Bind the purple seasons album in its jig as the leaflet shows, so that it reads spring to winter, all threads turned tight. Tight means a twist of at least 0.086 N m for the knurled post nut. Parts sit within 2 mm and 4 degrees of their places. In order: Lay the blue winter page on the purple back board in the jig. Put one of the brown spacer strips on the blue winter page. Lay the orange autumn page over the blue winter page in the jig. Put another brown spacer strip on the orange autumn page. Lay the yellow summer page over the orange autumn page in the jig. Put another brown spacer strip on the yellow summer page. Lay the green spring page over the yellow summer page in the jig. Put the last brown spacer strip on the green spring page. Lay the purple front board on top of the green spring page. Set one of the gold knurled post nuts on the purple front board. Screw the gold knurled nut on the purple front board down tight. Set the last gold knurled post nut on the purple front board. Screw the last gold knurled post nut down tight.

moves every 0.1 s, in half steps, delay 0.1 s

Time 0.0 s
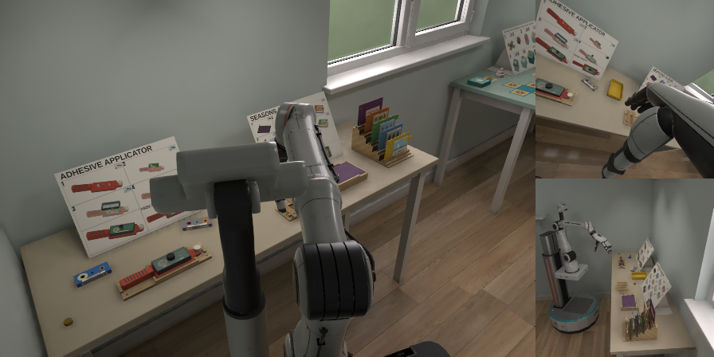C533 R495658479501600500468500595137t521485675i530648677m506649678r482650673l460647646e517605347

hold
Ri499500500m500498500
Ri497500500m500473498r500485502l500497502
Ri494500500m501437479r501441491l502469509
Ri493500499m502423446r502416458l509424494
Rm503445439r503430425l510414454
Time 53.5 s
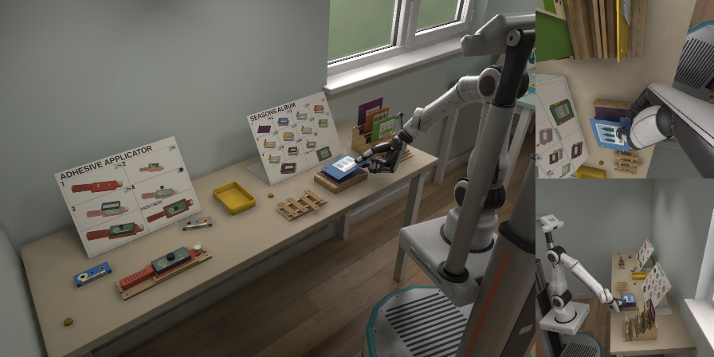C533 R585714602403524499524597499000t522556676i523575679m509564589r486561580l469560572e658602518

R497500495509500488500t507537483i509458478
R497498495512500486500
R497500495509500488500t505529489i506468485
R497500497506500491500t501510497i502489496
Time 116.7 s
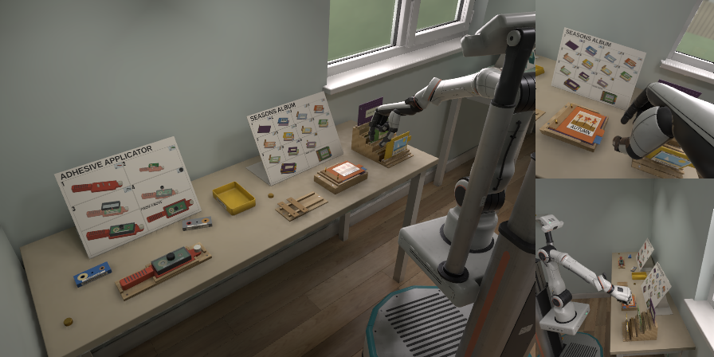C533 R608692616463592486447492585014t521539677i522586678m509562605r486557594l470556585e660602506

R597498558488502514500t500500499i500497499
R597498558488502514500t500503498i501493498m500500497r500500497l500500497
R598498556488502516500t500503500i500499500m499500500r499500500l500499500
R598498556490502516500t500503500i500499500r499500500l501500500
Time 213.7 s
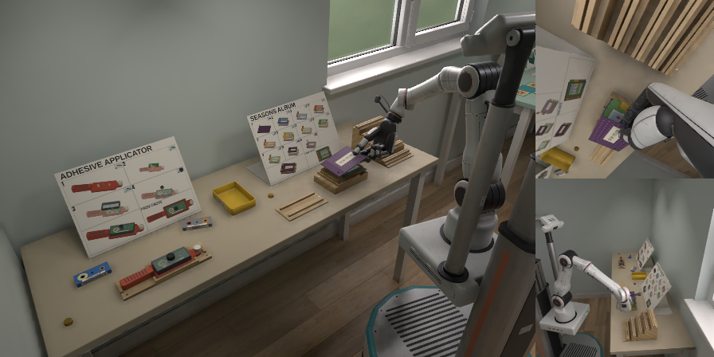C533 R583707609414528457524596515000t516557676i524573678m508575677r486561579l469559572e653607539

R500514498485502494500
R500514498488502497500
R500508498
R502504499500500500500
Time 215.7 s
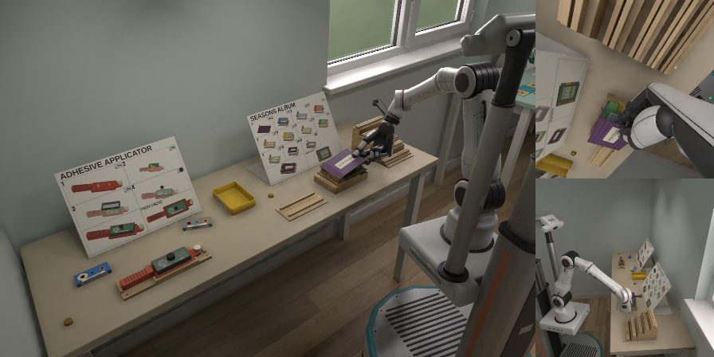C533 R582710609415529456529595508000t516557676i535572678m510576677r486561579l469559572e652608543

R500492500499500504500
Rt510539482i496487495m498481489
hold
hold
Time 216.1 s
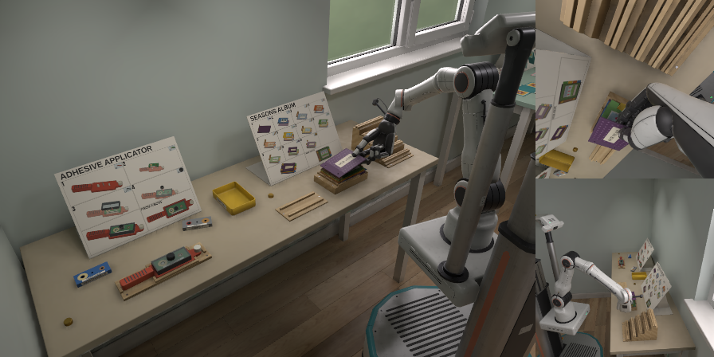C533 R582709609415528456527596508000t516557676i535573678m507576677r486561579l469559572e652608543

R504498499495502497500t511539482i495486494m500482490
R507498498491504494500
R503500497493504496500
R500502498t512539481i496485493m499481489
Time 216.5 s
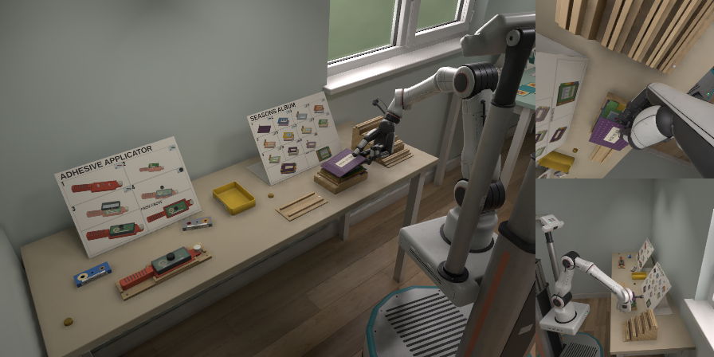C533 R583709609415528456530595503000t516557676i534573678m508576677r486561579l469559572e652608543

R500504498
R500504498m497480488
R500506498t511538482m495477487
R500504498m494476486
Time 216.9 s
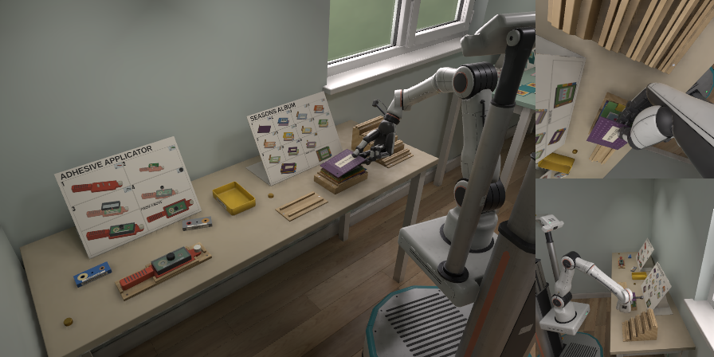C533 R582710609414528456530595502000t519558675i534573678m513576677r486561579l469559572e652609544

R500502498500500498500
R499500496503500497500t512539482m498480489
R499498496503500497500i495483493m500483491
Ri495482493m499482490
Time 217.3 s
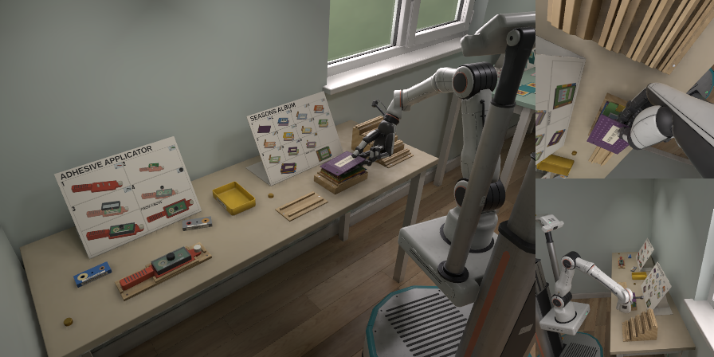C533 R582710609415530457531595504000t519557676i534574678m510576677r486561579l469559572e652608543

R500498498500500498500m497479488
Ri495481492m499481489
hold
R500500498
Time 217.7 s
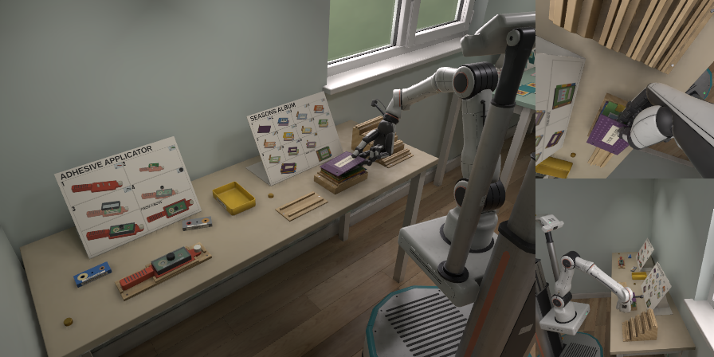C533 R582710609415531457533594504000t520557676i535574679m512575677r486561579l469559572e652608543

Rm494477486
hold
R500498498t510539481m495478487
R500494498500498502500m499482489
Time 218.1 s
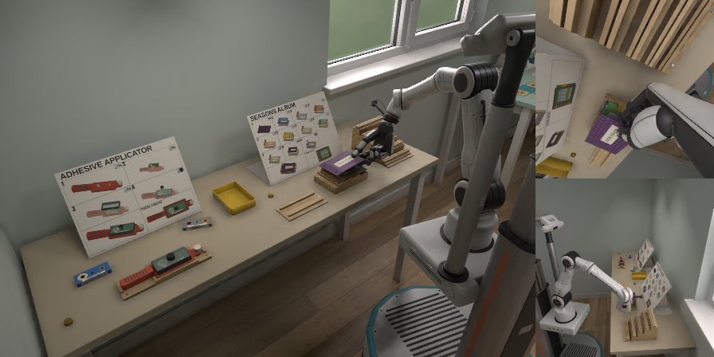C533 R582710609415531457532594504000t520557676i534574679m508575677r486561579l469559572e651608543

R500492500
R502492500499500504500m498480489
R502492500m497479488
R502494499m500482490
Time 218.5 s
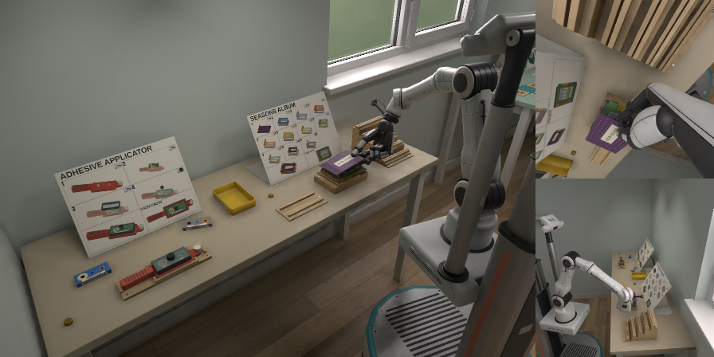C533 R582709609415529456531595503000t521557676i535575679m504575677r486561579l469559572e652608543

Rt509539481i494479491m505490494
Rt507538482m501486492
Rm498482490
hold
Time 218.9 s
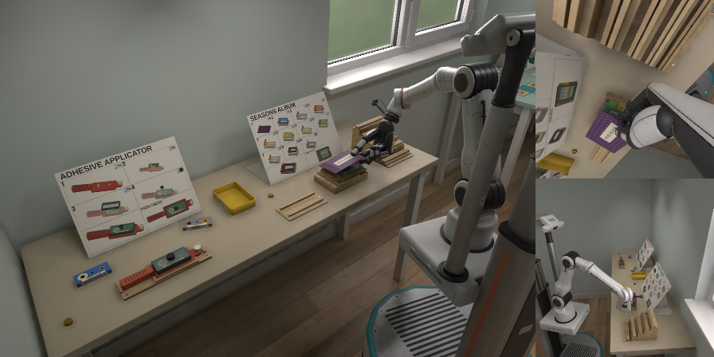C533 R582709609415529456531595503000t524558676i535576679m507575677r486561579l469559572e652608543

hold
R507498504t503538482m495481488
R516498510
R523498514500498502500m497482489
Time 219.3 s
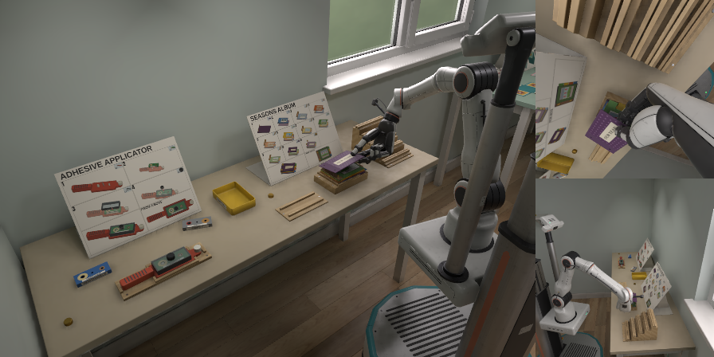C533 R583709609415529456531595503000t525558676i535576679m507574677r486561579l469559572e652609544

R527498517t503538482i494478490m502487493
R527500517m504490495
R527498517501500502500
R527498517t501538482i492479491m501485492
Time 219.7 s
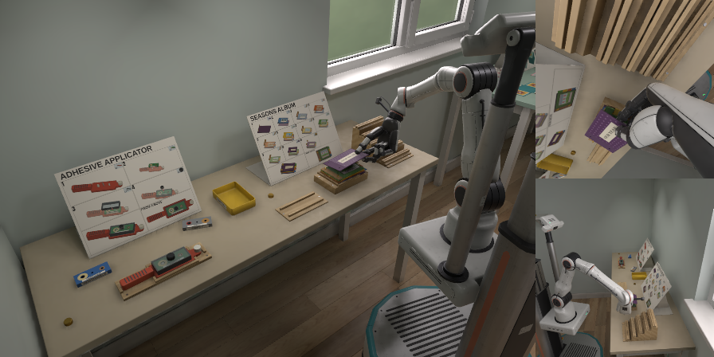C533 R589709613415528455530595503000t526558676i537575679m507575677r486561579l469559572e653610547

R525500516m500483491
R518502510
R511502505500500502500
R506500501t499537482
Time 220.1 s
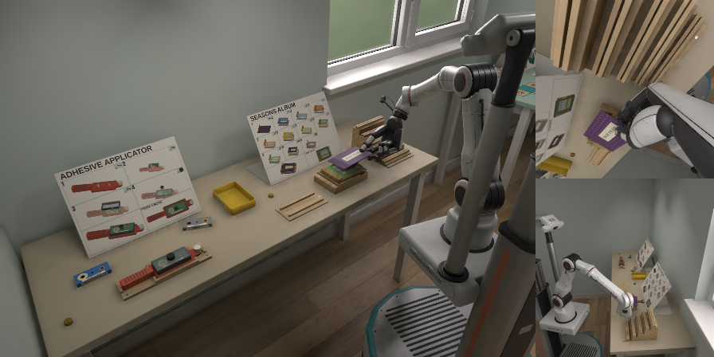C533 R593709616415528455529596504000t526558676i537575679m508575677r486561579l469559572e654611549

R504500501
hold
hold
hold
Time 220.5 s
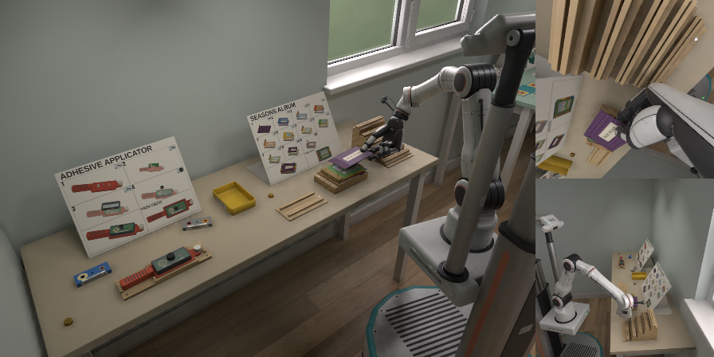C533 R594709617415527455528596504000t526558676i537575679m508575677r486561579l469559572e655611549

hold
Rt498537482i491478490
hold
hold
R493494488505494503500t501536483i497475489m500484492
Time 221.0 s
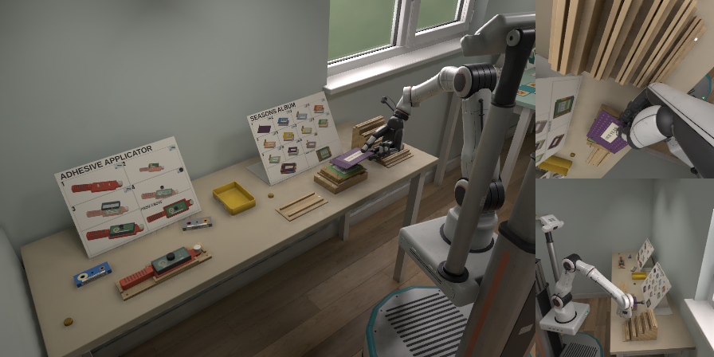C533 R594709617415527455528596504000t522558675i530576679m508575677r486561579l469559572e655611549

R482490479511488505500
R476486472515488506500
R474488469513488505500t499537482i492480491m497482490
R475490474509492504500
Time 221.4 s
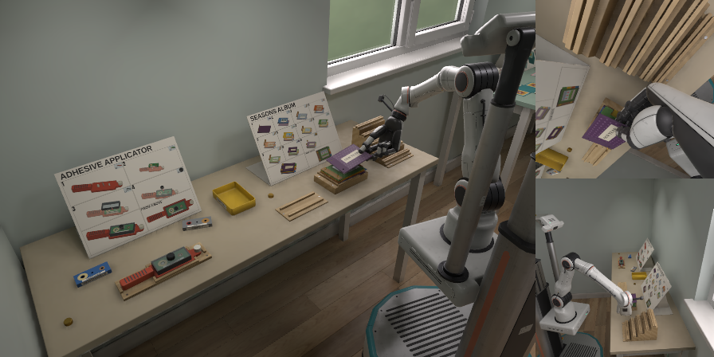C533 R589707611418528450524596515000t523557676i537573678m510576678r486561579l469559572e654608544

R477494478506496501500
R480496481
R483500484
R490498491
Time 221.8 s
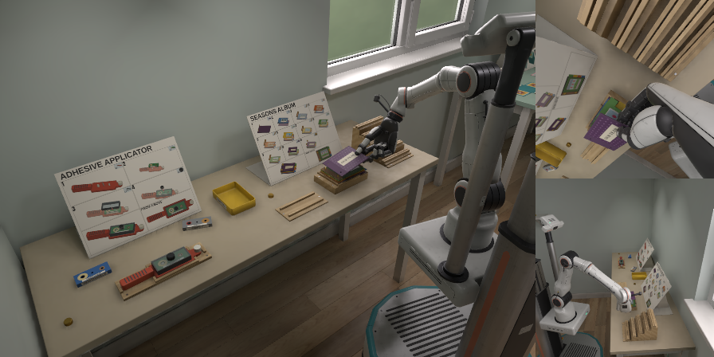C533 R584707607419529450523596518000t521557676i535574679m508576678r486561579l469559572e653607541

R497498497
hold
hold
hold
R498504501491502494500
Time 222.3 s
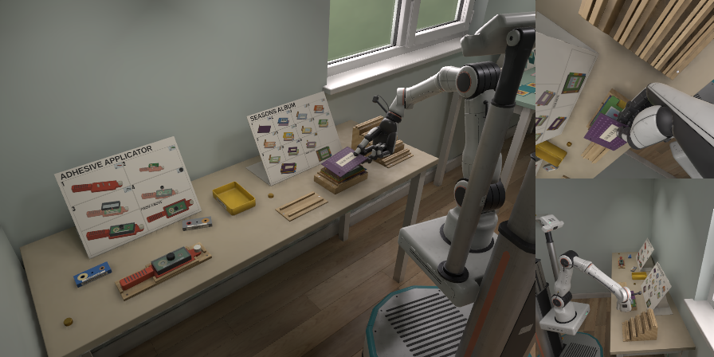C533 R584707607419529450523596518000t521557676i535574679m508576678r486561579l469559572e653607541

R495510503484506488500i493479490
R496510501488504491500
R500506500
R500504498
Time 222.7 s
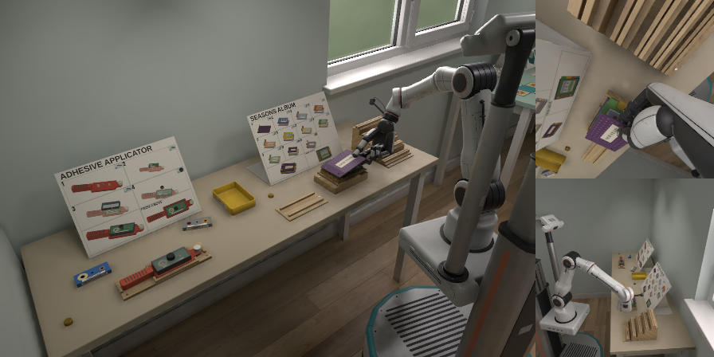C533 R583709608419530449529595510000t520558676i531575679m507576678r486561579l469559572e651609544

R500506498
R500506498
R502504499
R502502499502500499500
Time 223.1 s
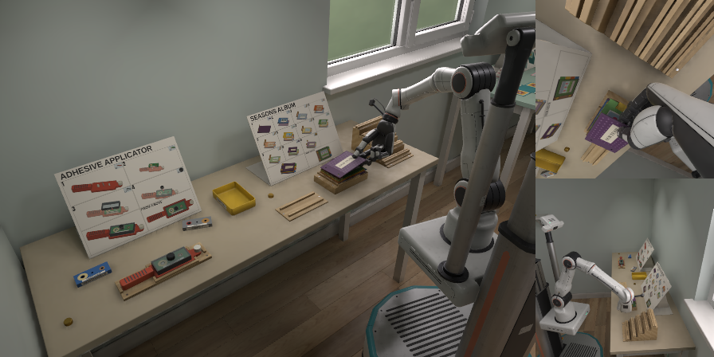C533 R583710608419530449529595510000t520558676i531575679m507576678r486561579l469559572e651609545

R500500498
R501498496503500497500
R500498498
hold
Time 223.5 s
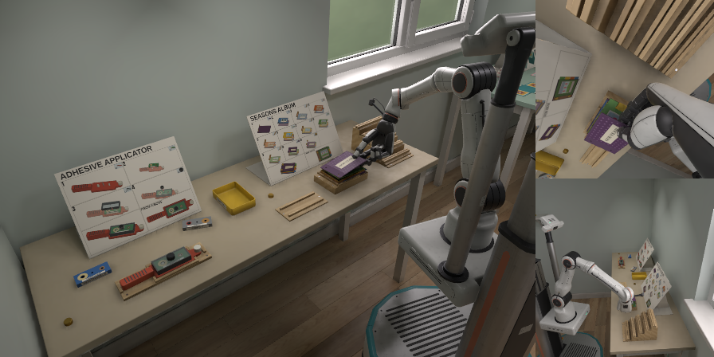C533 R583710607420532450530595511000t519558676i531575679m507576678r486561579l469559572e651609544

R500500498500500498500
hold
hold
R502496499500500502500
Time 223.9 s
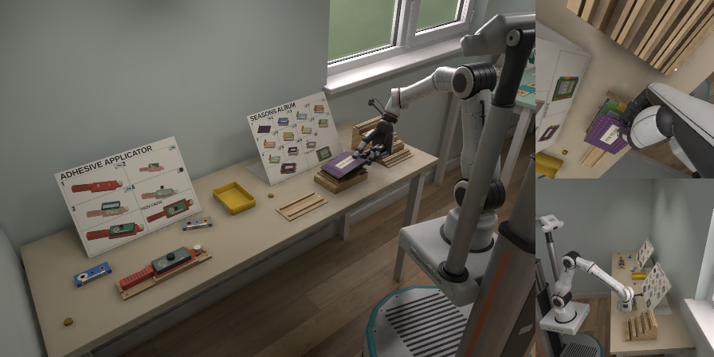C533 R583710607420533450531594511000t519558675i531575679m507576678r486561579l469559572e651609543

R502492500499502504500
R502490500499502504500
R502490499t502536483i497477490m500482489
R502492499498500501500
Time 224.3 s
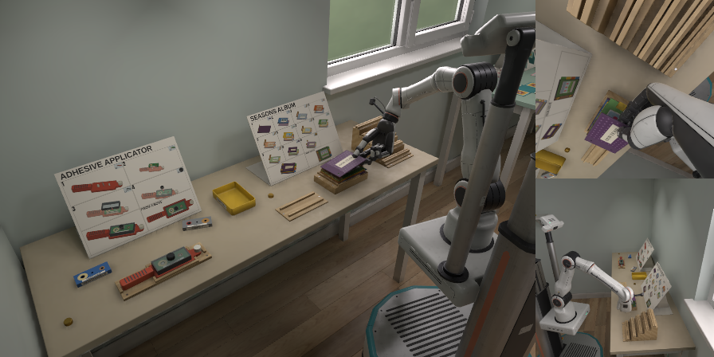C533 R583709608419531450529595511000t520558676i533574678m508576678r486561579l469559572e651608543

hold
Ri492481492m498480489
R500498498
hold
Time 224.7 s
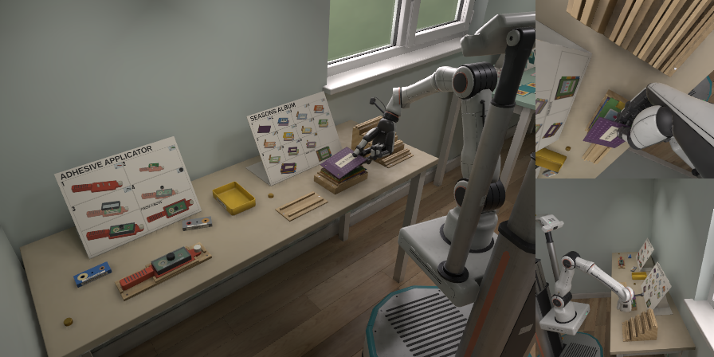C533 R583708608419530450529595510000t520557676i537571678m511577678r486561579l469559572e651608544

hold
R502498500495502497500
R501498502487502493500
R501500502483502492500t503537483i492482491
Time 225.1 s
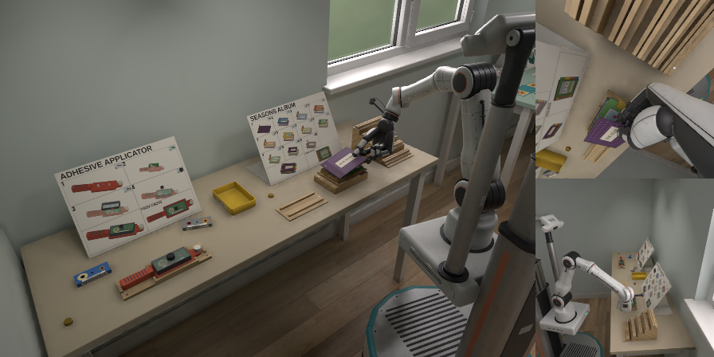C533 R583708608419530450532595505000t520557676i537571678m511577678r486561579l469559572e651609545

R501502502483502492500
R502502500489502495500
R500504498
R500504498t504537482
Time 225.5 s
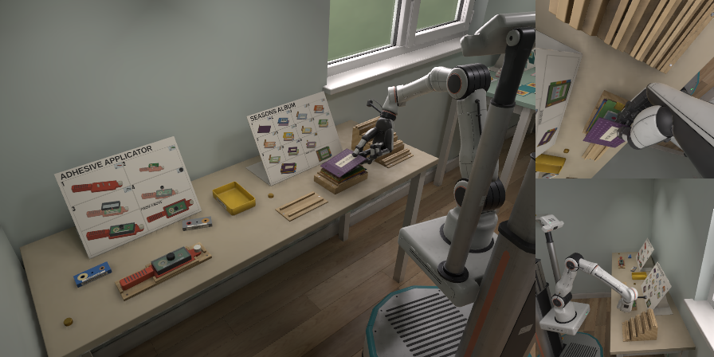C533 R583709608419529448536593497000t520557676i537571678m511577678r486561579l469559572e650611549

R500504498
R500504498
R500504498
R500502498502500499500t505537482i491481491m496479488
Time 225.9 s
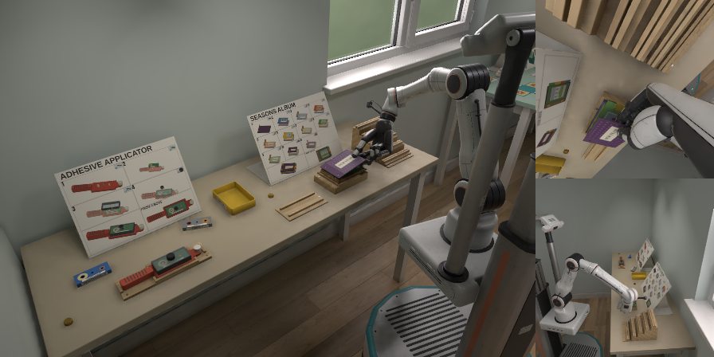C533 R583710608419529448536593497000t520557676i537571678m511577678r486561579l469559572e649611549

R499498498503500497500
hold
R501498496502500499500t510537483i501481491m495481489
R501498496
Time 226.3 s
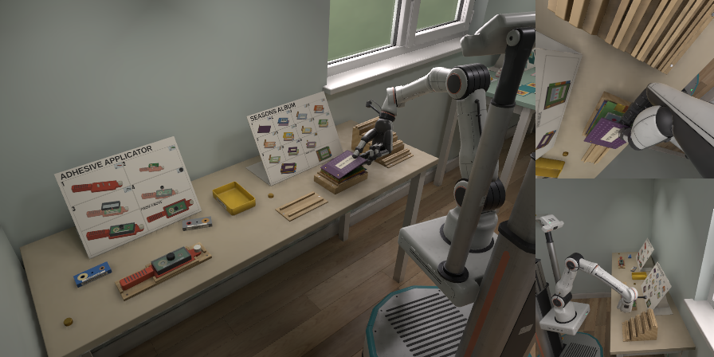C533 R583710608420531449537593498000t515557675i527572678m509576678r486561579l469559572e649611548

hold
hold
Ri496478491m506482490
hold
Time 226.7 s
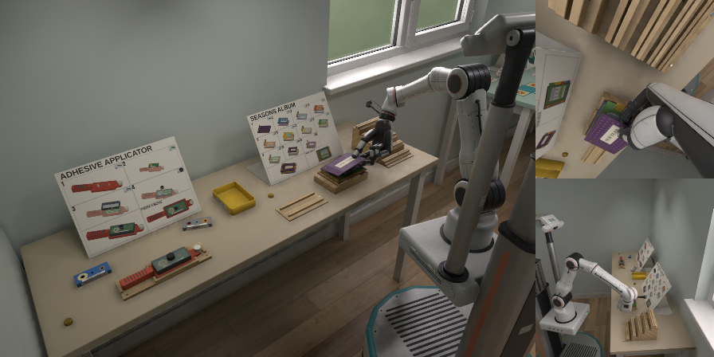C533 R582710608420532449537593499000t519557676i534574678m504576677r486561579l469559572e649611548

R500494498498498500500
R500490498
R500490498498500501500
R500490498
